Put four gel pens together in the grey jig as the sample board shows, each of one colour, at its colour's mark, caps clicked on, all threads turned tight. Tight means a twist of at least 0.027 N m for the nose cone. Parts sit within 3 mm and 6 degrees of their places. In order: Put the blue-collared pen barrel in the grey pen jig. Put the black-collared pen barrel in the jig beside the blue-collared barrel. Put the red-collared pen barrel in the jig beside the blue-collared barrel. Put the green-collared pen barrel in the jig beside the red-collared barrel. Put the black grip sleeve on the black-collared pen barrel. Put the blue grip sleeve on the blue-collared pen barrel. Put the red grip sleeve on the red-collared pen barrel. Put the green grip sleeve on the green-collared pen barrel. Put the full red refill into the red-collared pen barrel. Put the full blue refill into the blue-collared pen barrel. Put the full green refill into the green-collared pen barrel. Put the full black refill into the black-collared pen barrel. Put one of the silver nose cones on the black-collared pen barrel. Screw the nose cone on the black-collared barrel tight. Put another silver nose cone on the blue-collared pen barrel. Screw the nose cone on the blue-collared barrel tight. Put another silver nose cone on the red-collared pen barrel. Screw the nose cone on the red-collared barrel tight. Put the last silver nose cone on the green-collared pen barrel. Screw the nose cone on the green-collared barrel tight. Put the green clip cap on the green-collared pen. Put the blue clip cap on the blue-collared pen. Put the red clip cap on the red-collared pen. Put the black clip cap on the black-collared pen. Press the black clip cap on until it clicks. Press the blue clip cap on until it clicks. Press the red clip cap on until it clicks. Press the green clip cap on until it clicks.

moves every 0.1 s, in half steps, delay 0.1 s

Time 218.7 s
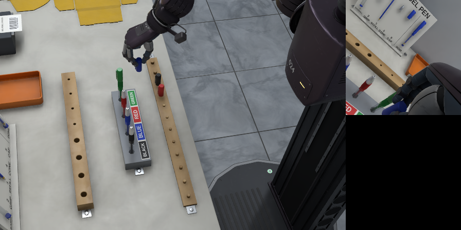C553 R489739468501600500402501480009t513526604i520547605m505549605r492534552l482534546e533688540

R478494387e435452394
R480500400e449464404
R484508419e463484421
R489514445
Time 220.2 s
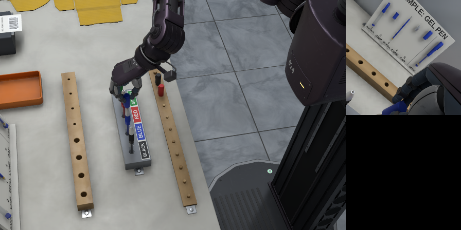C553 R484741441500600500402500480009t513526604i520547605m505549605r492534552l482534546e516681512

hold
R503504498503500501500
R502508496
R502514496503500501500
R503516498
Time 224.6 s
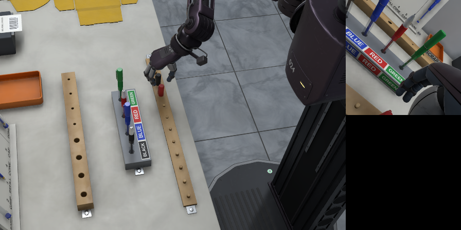C553 R506769480500600500402500480032t512517605i520561606m505561605r492534556l482533550e540698546

hold
hold
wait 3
R499500498
R498500497
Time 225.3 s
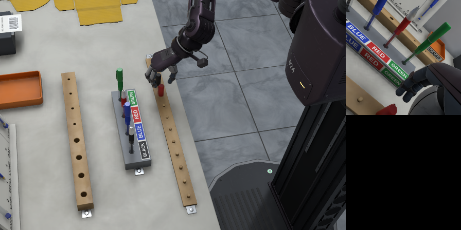C553 R507772481500600500402500480032t512517605i520561606m505561605r492534556l482533550e541699547

hold
hold
hold
R502512499t500506500i499493500m500495500
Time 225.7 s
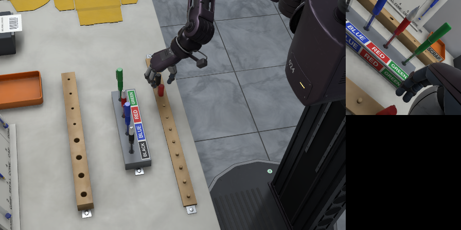C553 R507772481500600500402500480032t512517605i520561606m505561605r492534556l482533550e541699546

R502524499
R502530499t500505500i500493500m500495500
R502524499t500505500i500493500m500494500
R502514499t500504500i500493500m500495500
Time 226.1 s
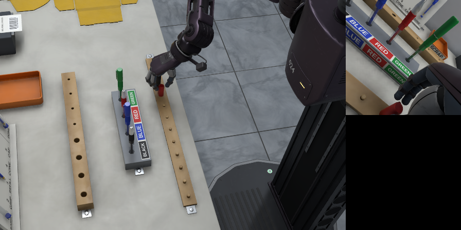C553 R507776481500600500402500480019t513523605i520554606m505556605r492534556l482533550e540701546

Rt500505500i500493500m500494500
Rt500505500i500493500m500494500
Rt500500499i500498499m500494500
Rt500503499i499495498m500498499
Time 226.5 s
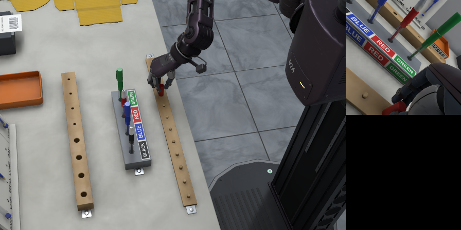C553 R507777481500600500402500480010t512526605i521547607m505550606r492534556l482533550e540702545

Rt501508498i499495498m500498498r500500498l500500499
Rl501500498
Rr500500497
Rt501506499l501500498
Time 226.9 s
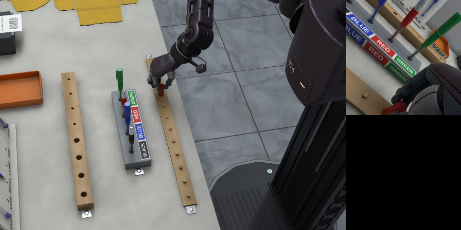C553 R507777481500600500402500480009t512526605i521546606m505549605r492534554l482533549e540702545

R501494497
R501482497r500501498l500501499
R498464497
R495446493
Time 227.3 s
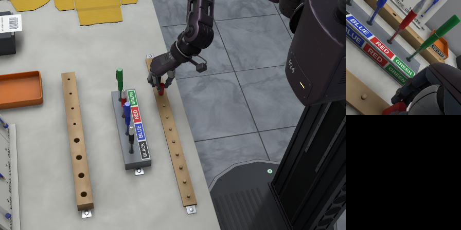C553 R507775481500600500402500480009t512526605i521546606m505549605r492535552l482533547e540701545

R488430486
R478418474
R466410465e476460483
R459406458e470454474
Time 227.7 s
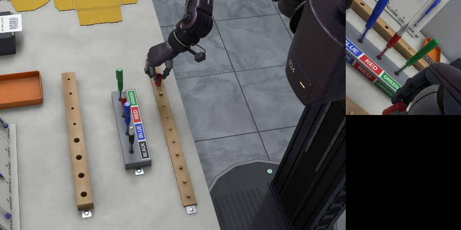C553 R504762478500600500402500480009t512526605i521546606m505549605r492535551l482534547e541697546

R455408456e466454468
R455414451e465456466
R448424446
R441442439
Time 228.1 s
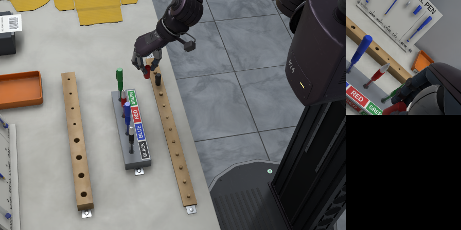C553 R495745470500600500402500480009t512526605i521546606m505549605r492535551l482534547e534688540

R438464438
R444486443
R458504456
R474512472
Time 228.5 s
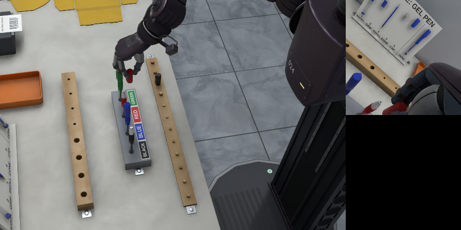C553 R483739459501600500402501480009t512526605i521546606m505549605r492535551l482534547e525683529

R487512485
hold
R501502497t502507498l500500499
hold
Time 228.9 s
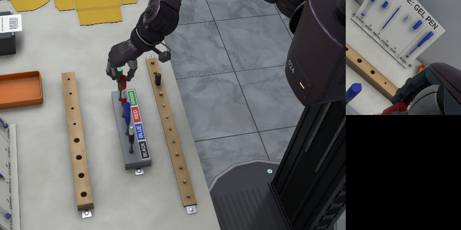C553 R481741456500600500402500480009t512526605i521546606m505549605r492535551l482534547e522684525

hold
hold
hold
R504498499
hold
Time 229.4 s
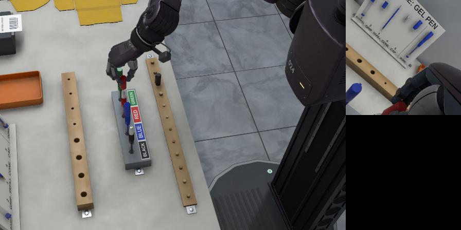C553 R481741456500600500402500480009t513527605i521546606m505549605r492535551l482534546e522684525

hold
hold
R501504497497500499500
R501508497494500499500
R499514498
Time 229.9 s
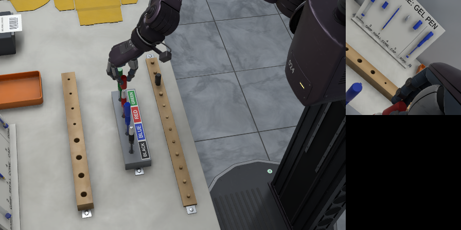C553 R481741456500600500402500480009t513527605i521546606m505549605r492535551l482534546e522684525

R502516499e500500500
R502522499e498504497
R503526498
R502528499
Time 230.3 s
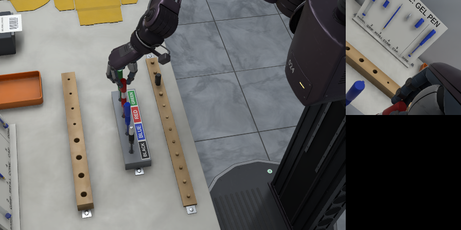C553 R481744456501600498402500480009t513527605i521546606m505549605r492535551l482534546e522685526

R502524499
R502516499
R503512498
hold
